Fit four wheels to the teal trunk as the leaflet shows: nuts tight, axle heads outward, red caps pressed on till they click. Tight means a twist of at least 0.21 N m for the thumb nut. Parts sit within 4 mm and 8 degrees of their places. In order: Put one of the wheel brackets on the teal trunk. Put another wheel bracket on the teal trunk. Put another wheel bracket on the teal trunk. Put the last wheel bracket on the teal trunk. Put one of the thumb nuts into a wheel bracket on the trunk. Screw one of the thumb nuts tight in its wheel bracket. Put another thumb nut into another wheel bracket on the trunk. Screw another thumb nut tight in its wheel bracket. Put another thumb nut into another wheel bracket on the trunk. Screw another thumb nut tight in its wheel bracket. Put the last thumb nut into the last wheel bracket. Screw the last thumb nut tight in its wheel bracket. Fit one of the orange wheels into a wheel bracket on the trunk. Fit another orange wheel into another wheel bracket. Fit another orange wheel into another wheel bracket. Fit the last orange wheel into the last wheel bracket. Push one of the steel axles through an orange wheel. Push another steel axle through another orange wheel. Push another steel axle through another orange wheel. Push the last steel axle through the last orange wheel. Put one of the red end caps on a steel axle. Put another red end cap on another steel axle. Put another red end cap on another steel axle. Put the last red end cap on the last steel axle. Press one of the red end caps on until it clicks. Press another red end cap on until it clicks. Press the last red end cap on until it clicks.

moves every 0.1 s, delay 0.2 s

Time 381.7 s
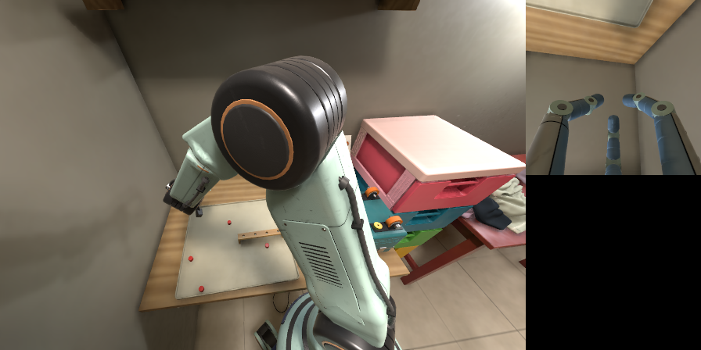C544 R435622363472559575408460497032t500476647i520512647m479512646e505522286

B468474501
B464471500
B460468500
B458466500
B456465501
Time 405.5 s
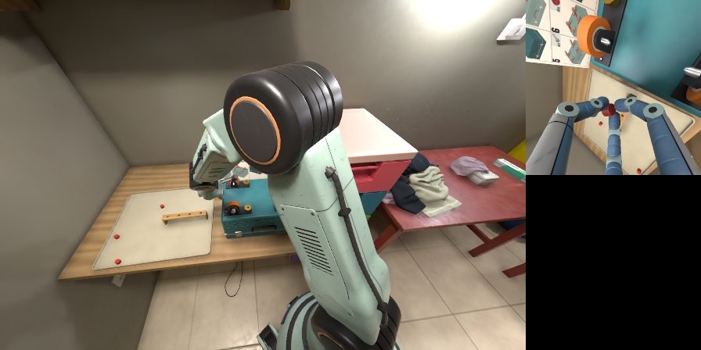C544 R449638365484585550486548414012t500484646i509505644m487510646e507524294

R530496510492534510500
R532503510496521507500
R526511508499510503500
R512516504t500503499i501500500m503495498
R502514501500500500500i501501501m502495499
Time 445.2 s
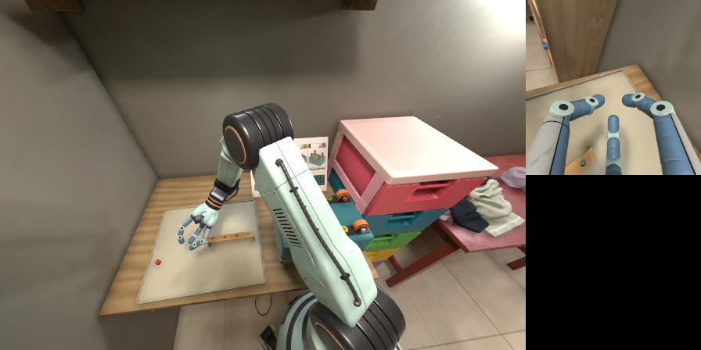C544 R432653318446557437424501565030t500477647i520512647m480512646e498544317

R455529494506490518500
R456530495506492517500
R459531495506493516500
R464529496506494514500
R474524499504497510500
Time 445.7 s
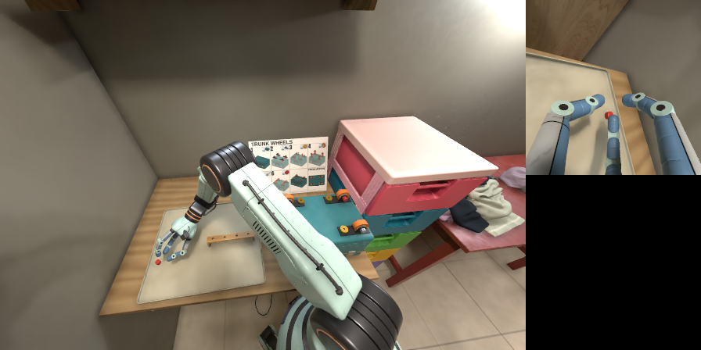C544 R407668313444545431417467545030t500477647i520512647m480512646e481568321

R484519501502499505500
R492511502
hold
hold
hold
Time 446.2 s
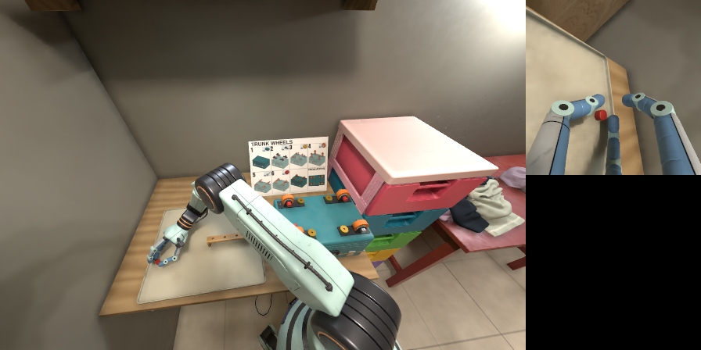C544 R397678313443542429419455538030t500477647i520512647m480512646e474584321

hold
R496507503
R492513505501501501500
R493514503
R496512501
R499508499
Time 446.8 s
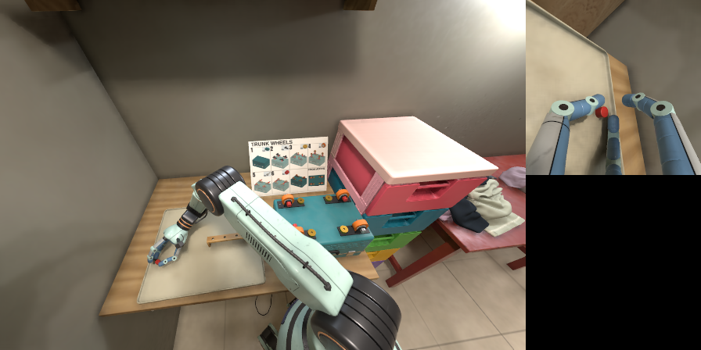C544 R395681314442542430420454539030t500477647i520512647m480512646e474588321

hold
Rm499499501
hold
Rt500506500i495497500m503496501
R499501499t500510500m508493500
Rt500505500i495497500m504496500
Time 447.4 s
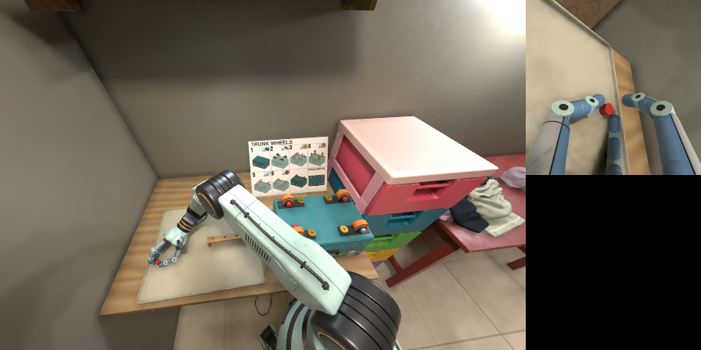C544 R394684314442542431420454539030t500477647i520512647m481513646e473591321

R499500499t500506500i495497500m505496500
Rt500502499i498499499m503497498
Rt500506497i495497497m507495496
Rt500508496i492495495m511492494
Rt500510495i491495495m512491493
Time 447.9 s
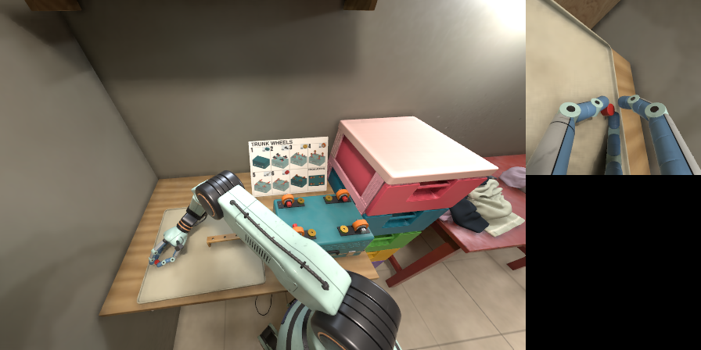C544 R394684314442542431420454539017t500484648i514508647m485510648e473591321

Rm510491494
R500499500i497498498m507490495
R501490500t500507497i501500500m504490496
R503480501499500499500i502501501m503490497
R514473503498501496500t500506497m502490497
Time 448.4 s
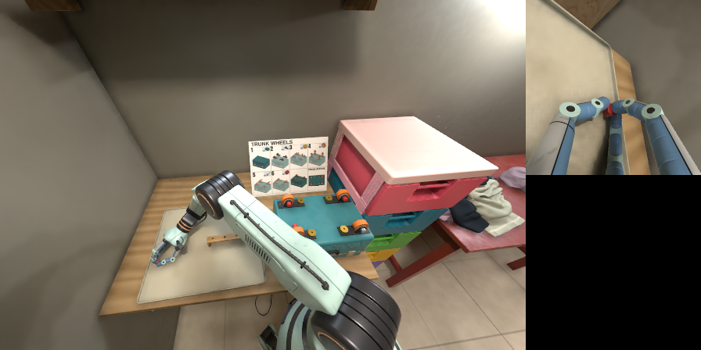C544 R394684314442542431420454539008t500485646i506503642m489511646e473591321

R528470504497503492500i502501501m503491497
R537467505496504490500t500506498m503492497
R541466506495503490500t500506498
R542468507496503489500i501501501
R544469507496504488500
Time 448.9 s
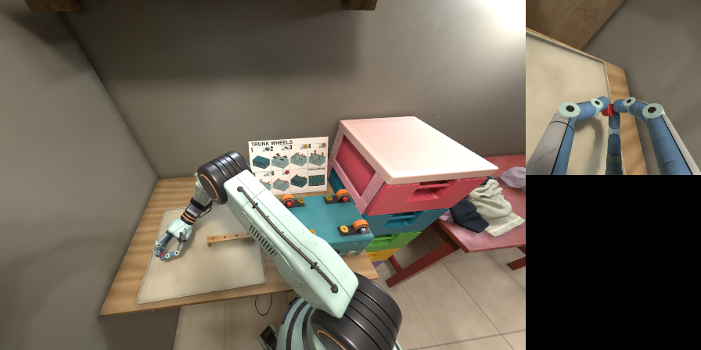C544 R405669315443545432418464545011t500484647i508504643m487509647e479573322

R545470507496504488500i501501501
R546471507496503488500m504493497
R546474507496503488500
R548475507496504488500
R549477507497505487500
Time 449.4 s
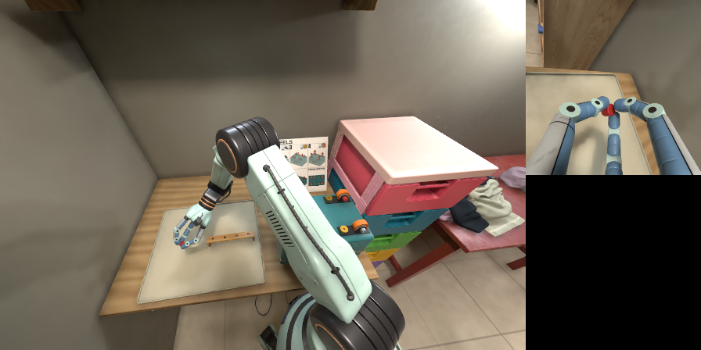C544 R429653319447552433417484553012t500484647i509505644m486509647e494551320

R548478507497505486500
R549479508496505486500
R550481508496506486500
R551482508497507485500
R550483507497507484500
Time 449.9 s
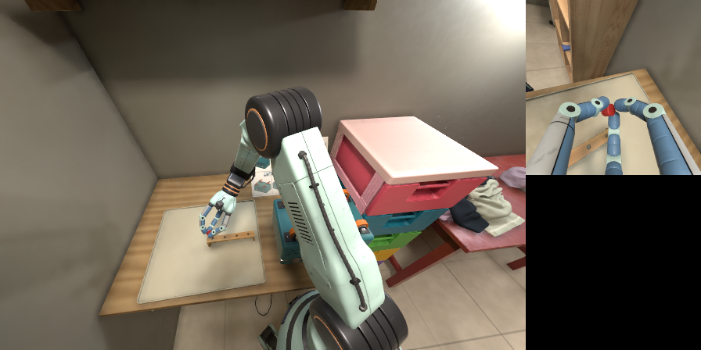C544 R456640323453560435422507562012t500485647i509505644m486509647e510536315

R551485508496508484500
R551486508496509483500
R551488508497509483500
R551489508497510482500
R552490508497512482500
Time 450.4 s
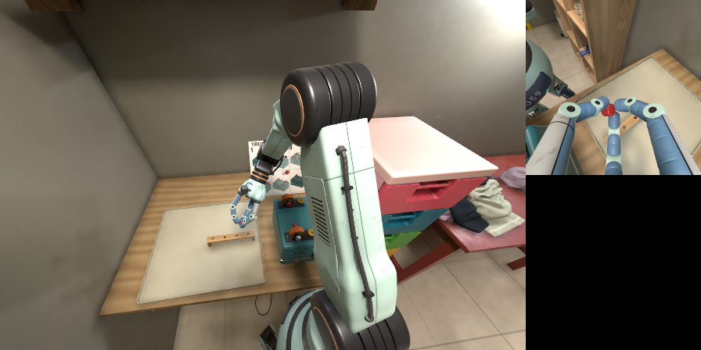C544 R484632328461568438439532573012t500485647i509505644m486509647e523526309

R552491508497513481500
R552492508497513481500
R553493509497514480500
R554495508498515480500
R553496508498516480500
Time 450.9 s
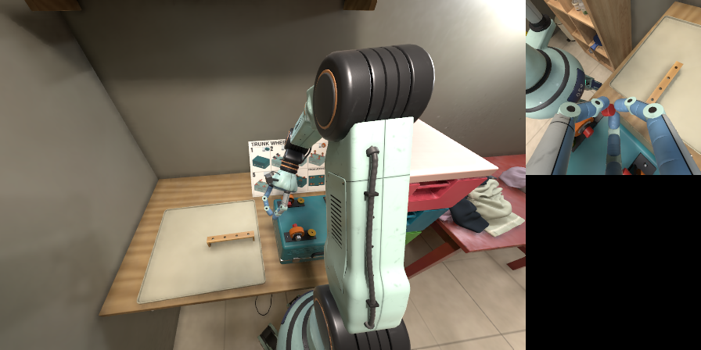C544 R512626332471576442471551581012t500485647i509505644m486509647e532522303

R553498508499517479500
R553499509499517479500
R553501508500517480500
R553503508501518480500
R553505508501519479500
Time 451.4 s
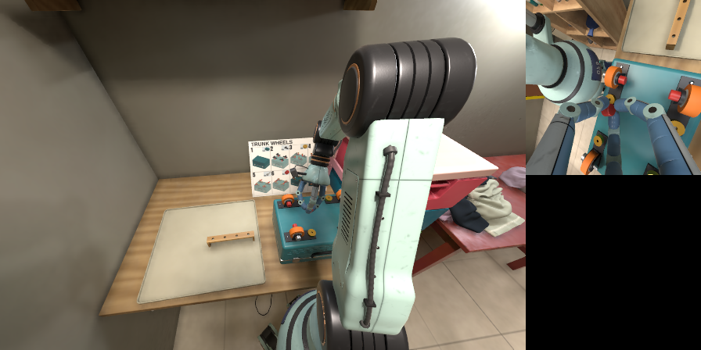C544 R542625337483583447518555581012t500485647i509505644m486509647e540520302

R553507508502519480500
R552511509503519480500
R550515508503518481500
R544521506504516483500
R534525505504513486500
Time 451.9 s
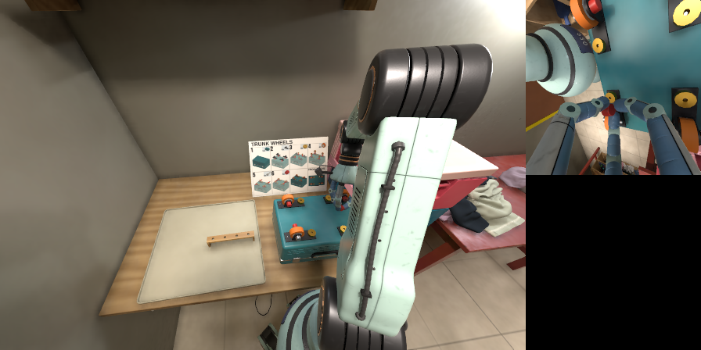C544 R571628341495589454563539568012t500485647i509505644m486509647e547522305

R520525503502507491500
R507521501
R500512501501500499500
hold
hold
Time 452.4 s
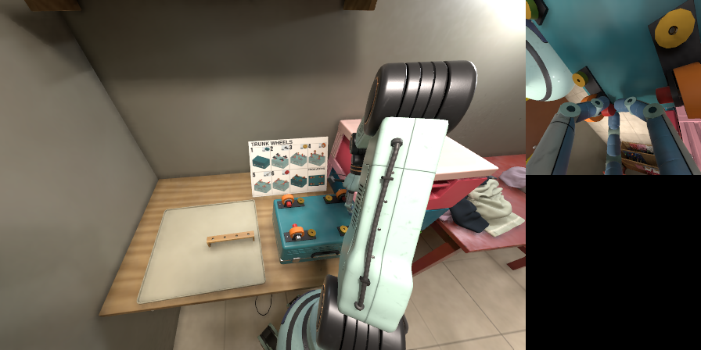C544 R586640343504590457580522555012t500485647i509505644m486509647e553527312

hold
Rt500505498i502501501m503494499
Rt500504498m502495499
Ri503501501
Rt500503499i502501501m503496498
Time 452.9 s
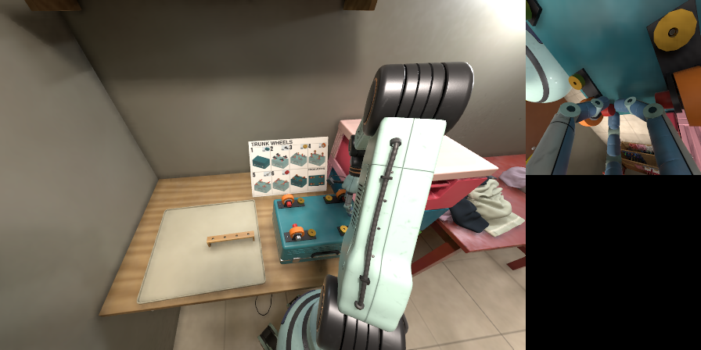C544 R586641344505591458581521555012t500485647i509505644m486509647e553527312

Ri502501501
Rt500502499
hold
hold
R501501499499500500500i501501500m502497499
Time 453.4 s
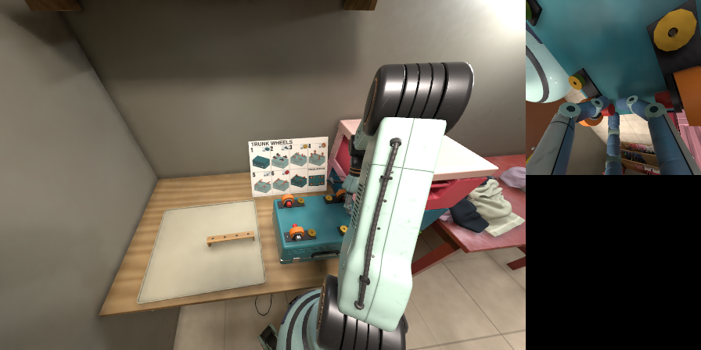C544 R586641344505591458580521555015t500484647i512507645m485509647e553527312

R501501497498500500500
R501501497498500499500
R500502496498500499500
R500502496497500499500
R501501497497501499500
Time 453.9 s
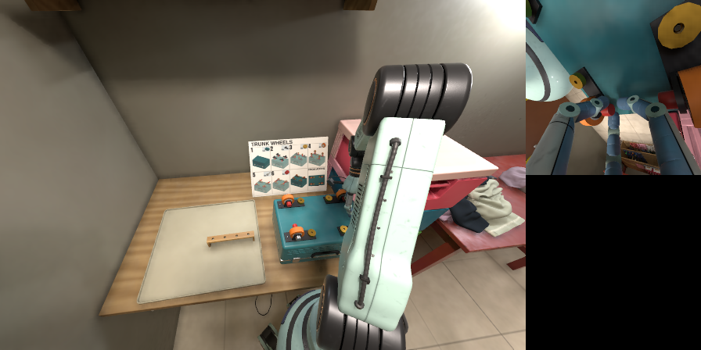C544 R586641343505590456581522555016t500484647i513508646m485509648e554528313

R501501497
R500501496499500500500
R500500497
R500500498
hold
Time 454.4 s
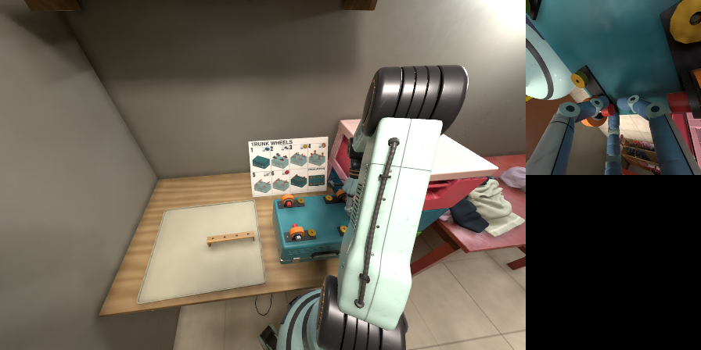C544 R587642341506588453581523553016t500484647i513508646m485509648e554528313

hold
R500499500
R501499500
R501500499
R501501499
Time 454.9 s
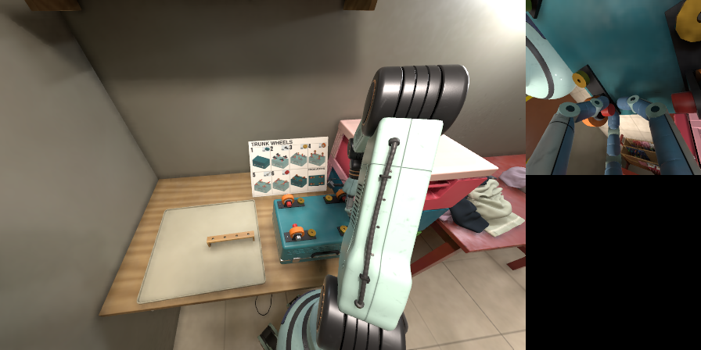C544 R587642340506588453581523554016t500484647i513508646m485509648e554528313

hold
R500501500
hold
R499501499
R499500499
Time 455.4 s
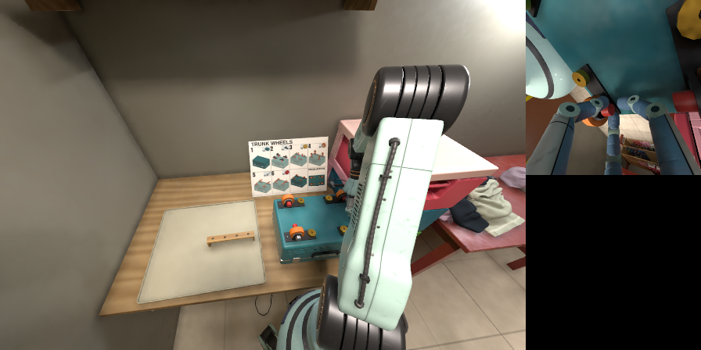C544 R587642340506588453581523553016t500484647i513508646m485509648e554528313

R499499499
R500499499
R501500498
R501500496
R501500496
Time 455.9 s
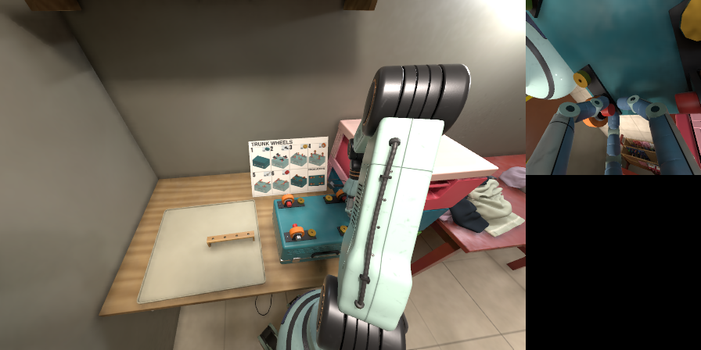C544 R587642339506588453581523554016t500484647i513508646m485509648e554528313

hold
hold
Rt500502499
R500500499t500501500m501499500
Rt500499500i501501500m499501500
Rt500496500i503502500m497502500
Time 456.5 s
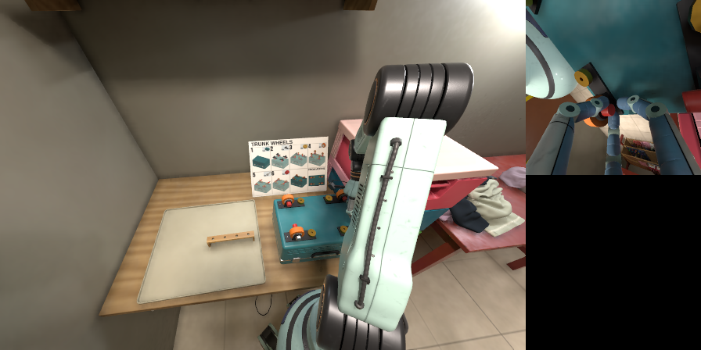C544 R587642338506588453581523553016t500484647i513508646m485509648e554527312

Rt500494500i505503500m495502500
Rt500493500m495502499
Ri503502501m497500499
Rt500499500i502501501m499500499
R500499501m500499500
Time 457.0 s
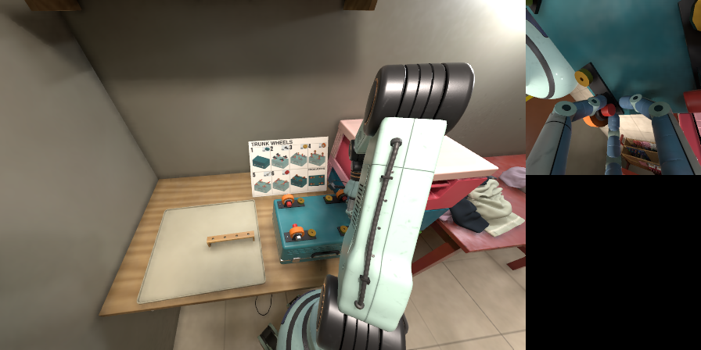C544 R587642338506588453581523553024t500480647i516510646m482511648e554527312

R500494503
R499489504
R499484504
R500482503
R500489501
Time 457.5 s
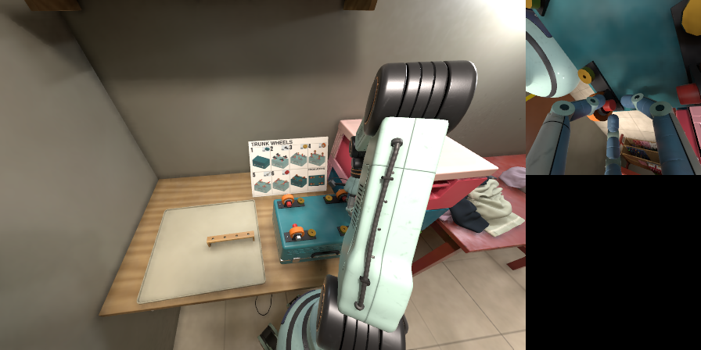C544 R587639339506588453581523554028t500478647i518511646m480511647e553527311

R500497500
hold
hold
R500491504503498501500t500488500i511506500m490506500
R501482510506495501500t500476500i521512500m480512500
R501476519511489501500t500476500i522512500m479512500
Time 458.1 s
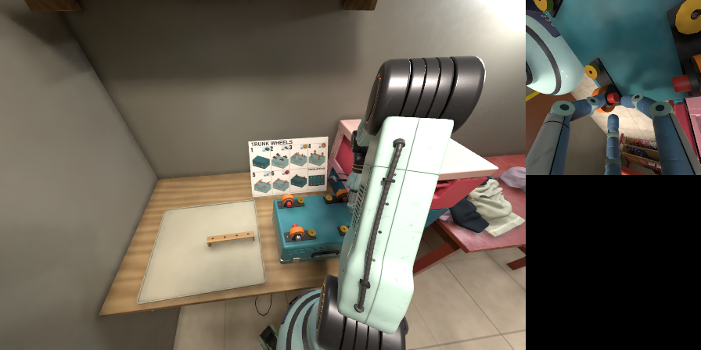C544 R587634340506588453581523554028t500478647i519511646m480511647e552525309

R501474529515483501500
R502478536518479500500
R503486540520476499500i503502500
R502502535517476498500
R502518528514479497500
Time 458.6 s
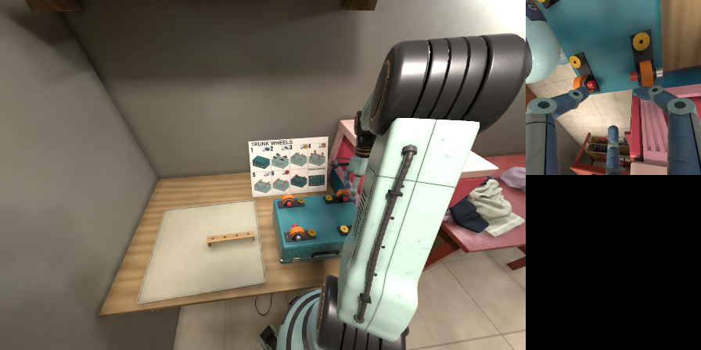C544 R588623353513596476564510576078t500453647i541523647m459523647e548519300

R501523516509487497500
R500519506504494499500
R500511501
hold
R500501499
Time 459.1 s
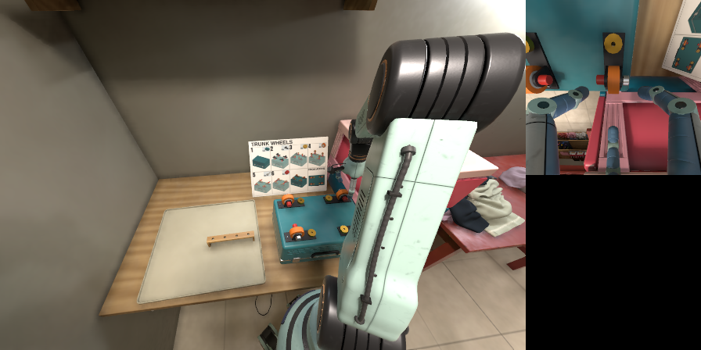C544 R588630366520598502538490592079t500452647i542524647m459524647e547519300

hold
hold
hold
R500508500
R500516500500500499500
R500517500
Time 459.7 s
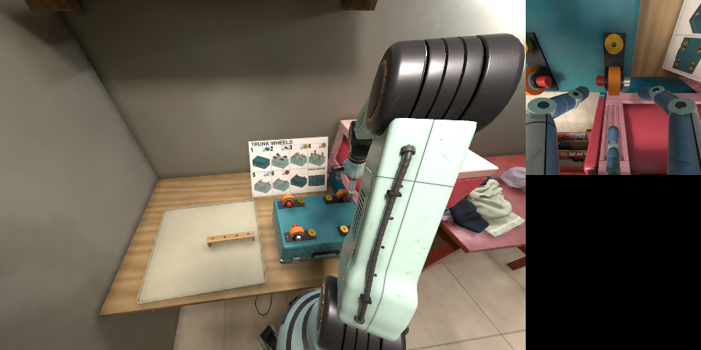C544 R588630366520598502538490592079t500452647i542524647m459524647e547519300

R500515499
R500513499
R500510500
R500505500
R500502500
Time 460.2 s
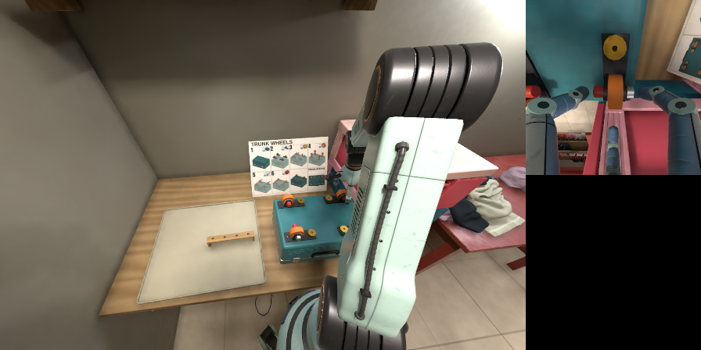C544 R589638366521598502538490592079t500452647i542524647m459524647e548522304

hold
hold
Rt500506500i495497500m505497500
Rt500502500i498499500m502499500
Rt500505499i493496499m507496499
Rt500505500i496497500m505498500
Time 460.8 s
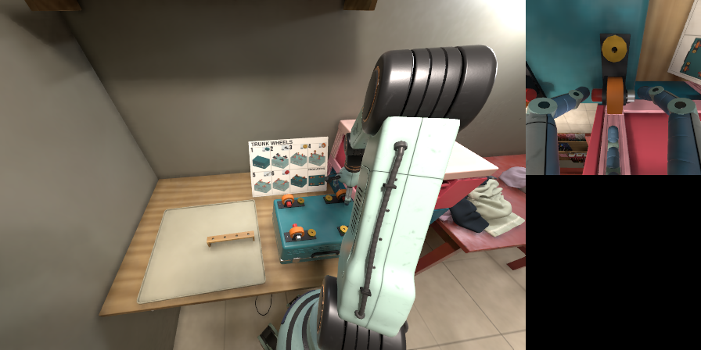C544 R589640366521598502538490592078t500453647i541524647m459523647e548522305

Ri496498500m505498500
Rt500504500i496498500m504498500
Rt500501500i498499500
Rt500505499i493496499m506496499
Rt500509498i489493497m510494497
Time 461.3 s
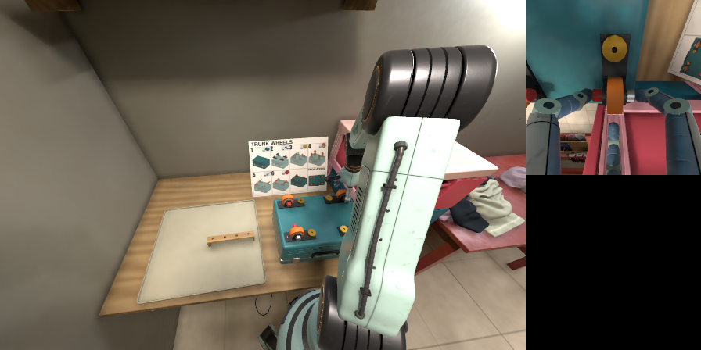C544 R589640366521598502538490592064t500460647i535520647m467520647e548522305

Rt500510498i488492497m511494497
R500500500t500512498i487491497m510494497
Rt500502500i499499500m493504502
Ri500498501
Rt500502500
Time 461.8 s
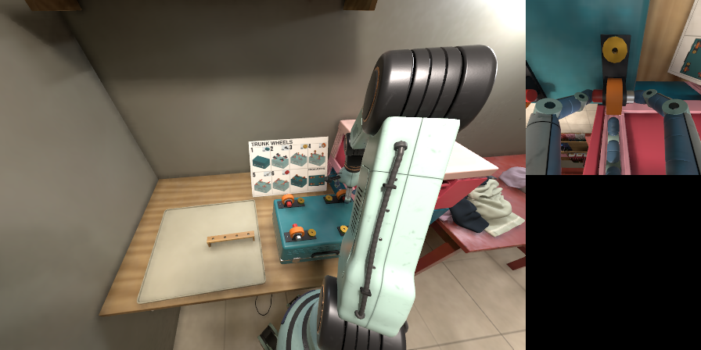C544 R588640366521598502538490592051t500462647i532520646m478513644e548522305

Rt500503500
Ri498497500
Rt500504499
Rt500497499i503500499m494503500
Rt500491499i509503499m490506500
Rt500490500i510504499m491505500
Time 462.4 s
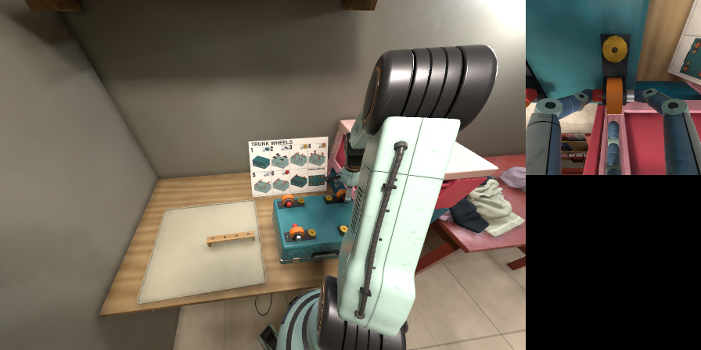C544 R588640366521598502538490592061t500461647i534520647m468518646e548522305

Ri507504499
Rt500498500i502502500
hold
R500498500
R500490500
R500482499
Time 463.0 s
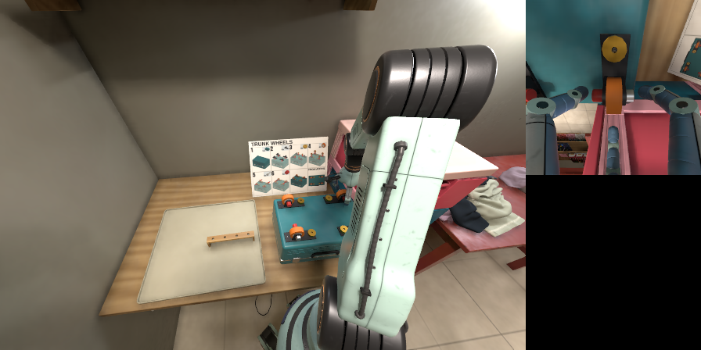C544 R588640366521598502538490592080t500451647i543524646m459524646e548522305

R501476495
R501474488
R503478473
R505485460500499500500
R506491452
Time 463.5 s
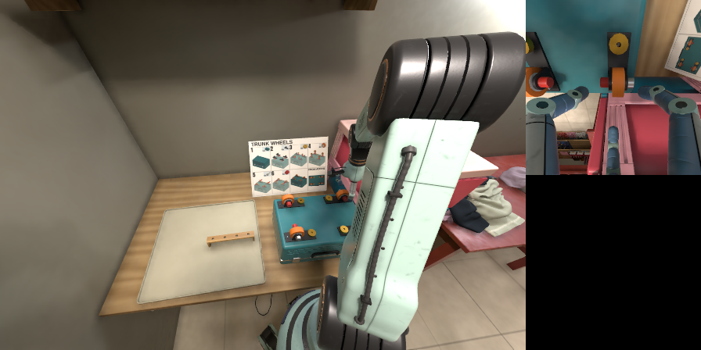C544 R589630363521598503538489592080t500452646i542524646m459524646e546518298

R506496450
R505501453500501500500
R504506459500502500500
R503510473499501500500
R501513487
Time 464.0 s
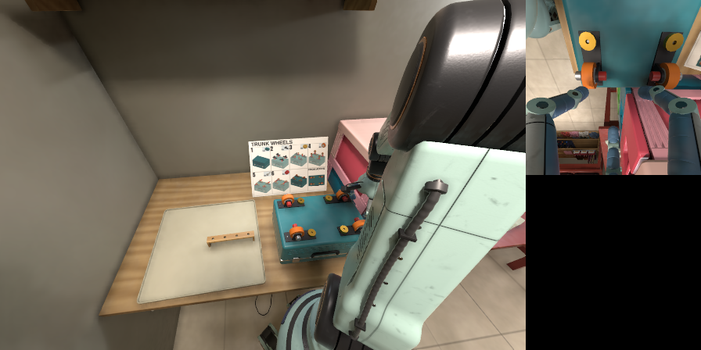C544 R592626339521598504537488592080t500452646i542524646m459524646e541512279

R500509497
R500503500
hold
hold
R500508500
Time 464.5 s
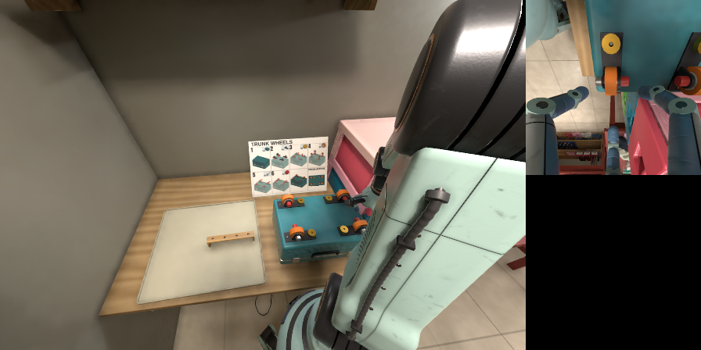C544 R593630331521598503538489592080t500452646i542524646m459524646e540512277

R500515500
R501517499
R500515499
R500512500
R500509500
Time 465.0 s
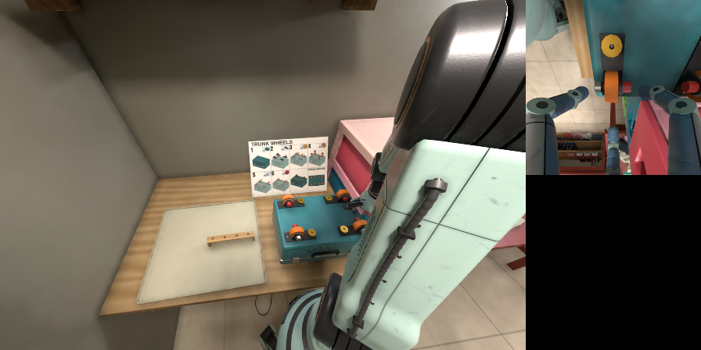C544 R593635331521598503538489592080t500452646i542524646m459524646e542512281

R500506499
R500502500
hold
hold
Rt500506500i495497500m505497500
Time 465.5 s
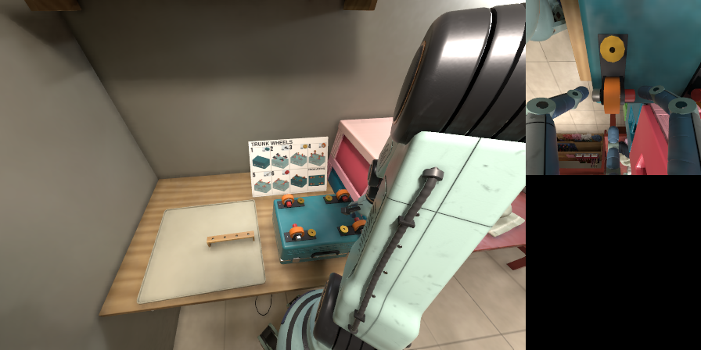C544 R593640331521598503538489592080t500452646i542524646m459524646e544513284

Rt500502500i498499500m502499500
Rt500505499i493497499m507496499
Rt500505500i495498500m504498500
Rm504498500
Rt500504501i496498501m504498501
Rt500500501i499500500m501500500
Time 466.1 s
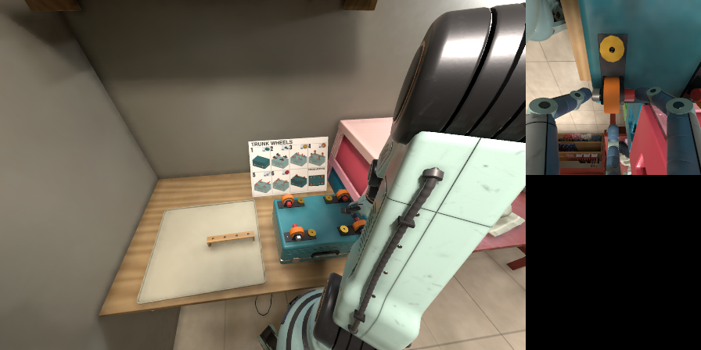C544 R593640331521598503538489592068t500457646i537521646m464521646e544513284

Rt500504499i495497499m505497499
Rt500508498i490494497m509495497
Rt500510498i488492497m511493497
Rt500509498i489492497
Rt500511498i487491497m507496499
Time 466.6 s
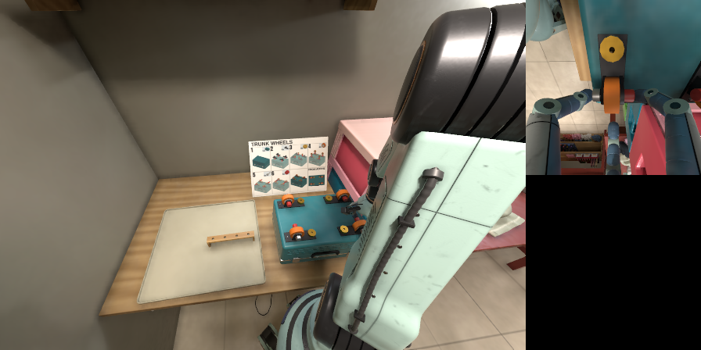C544 R593640331521598503538489592062t500460647i534520646m468519646e544513284

Rt500501501i499498501m492505503
hold
Rt500501500
Ri498497500
Rt500503499
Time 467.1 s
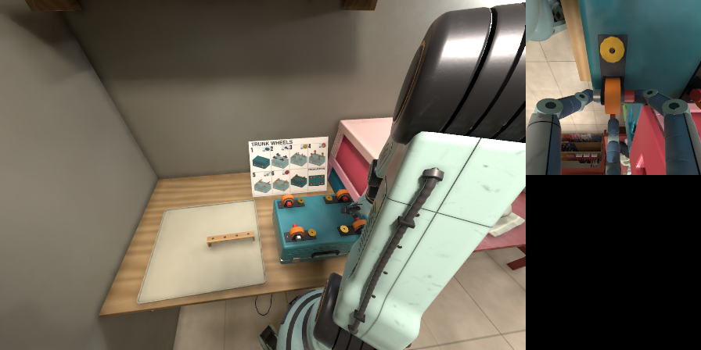C544 R593640331521598503538489592057t500461647i534521647m472516646e544513284

Rt500497499i503500499m494503500
Rt500490499i508503499m490506500
Rt500489499i509503499
Rt500493500i507503500
Ri502502500
